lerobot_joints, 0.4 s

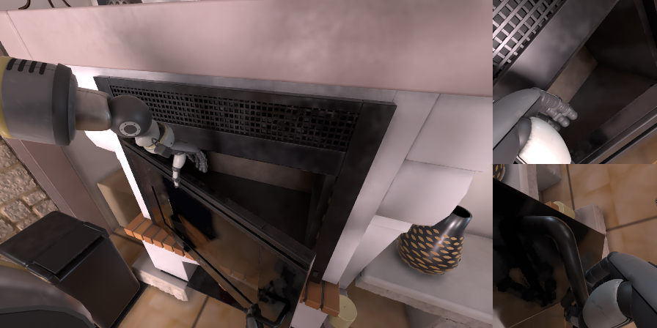R joints 41 6 -104 92 -14 -93 -118, 400 90 746, 91 34 -25, -1 -58 -82, 0, tips 11 37 102, 18 44 105, 3 45 105, -11 57 102, -24 74 92. L joints -11 115 11 123 85 -36 33, 507 303 1069, -4 0 -100, -96 28 4, 70, tips 13 2 105, 18 -81 105, 3 -81 105, -10 -81 102, -23 -81 89. Torso joints 256. Camera 184 31 1375, 77 29 -56, 35 -94 0
{"right_j1.pos": 41.4, "right_j2.pos": 5.9, "right_j3.pos": -103.6, "right_j4.pos": 91.5, "right_j5.pos": -14.1, "right_j6.pos": -93.4, "right_j7.pos": -117.8, "right_grip.pos": 0, "right_thumb_x.pos": 10.8, "right_thumb_y.pos": 37.3, "right_thumb_z.pos": 102.1, "right_index_x.pos": 18.3, "right_index_y.pos": 44.1, "right_index_z.pos": 105.0, "right_middle_x.pos": 2.6, "right_middle_y.pos": 44.5, "right_middle_z.pos": 105.5, "right_ring_x.pos": -10.7, "right_ring_y.pos": 56.7, "right_ring_z.pos": 102.1, "right_little_x.pos": -23.7, "right_little_y.pos": 73.9, "right_little_z.pos": 92.1, "left_j1.pos": -11.4, "left_j2.pos": 114.7, "left_j3.pos": 10.9, "left_j4.pos": 123.3, "left_j5.pos": 84.9, "left_j6.pos": -36.4, "left_j7.pos": 33.3, "left_grip.pos": 87, "left_thumb_x.pos": 12.7, "left_thumb_y.pos": 1.6, "left_thumb_z.pos": 104.7, "left_index_x.pos": 17.7, "left_index_y.pos": -80.9, "left_index_z.pos": 105.1, "left_middle_x.pos": 3.0, "left_middle_y.pos": -80.9, "left_middle_z.pos": 105.3, "left_ring_x.pos": -10.5, "left_ring_y.pos": -81.4, "left_ring_z.pos": 102.1, "left_little_x.pos": -23.4, "left_little_y.pos": -81.5, "left_little_z.pos": 89.2, "t1.pos": 255.7}

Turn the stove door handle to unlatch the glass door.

{"right_j1.pos": 39.0, "right_j2.pos": 7.8, "right_j3.pos": -106.1, "right_j4.pos": 97.6, "right_j5.pos": -17.0, "right_j6.pos": -98.8, "right_j7.pos": -116.6, "right_grip.pos": 48, "right_thumb_x.pos": 12.9, "right_thumb_y.pos": 9.4, "right_thumb_z.pos": 104.0, "right_index_x.pos": 18.3, "right_index_y.pos": 63.0, "right_index_z.pos": 105.1, "right_middle_x.pos": 3.3, "right_middle_y.pos": 64.0, "right_middle_z.pos": 105.5, "right_ring_x.pos": -10.8, "right_ring_y.pos": 73.2, "right_ring_z.pos": 102.2, "right_little_x.pos": -22.5, "right_little_y.pos": 84.5, "right_little_z.pos": 87.8, "left_j1.pos": -16.0, "left_j2.pos": 114.5, "left_j3.pos": 10.8, "left_j4.pos": 124.0, "left_j5.pos": 76.8, "left_j6.pos": -33.7, "left_j7.pos": 38.8, "left_grip.pos": 87, "left_thumb_x.pos": 12.8, "left_thumb_y.pos": 1.9, "left_thumb_z.pos": 104.6, "left_index_x.pos": 17.6, "left_index_y.pos": -81.0, "left_index_z.pos": 105.0, "left_middle_x.pos": 3.5, "left_middle_y.pos": -81.2, "left_middle_z.pos": 105.2, "left_ring_x.pos": -10.5, "left_ring_y.pos": -81.5, "left_ring_z.pos": 102.2, "left_little_x.pos": -23.5, "left_little_y.pos": -82.1, "left_little_z.pos": 89.4, "t1.pos": 255.6}
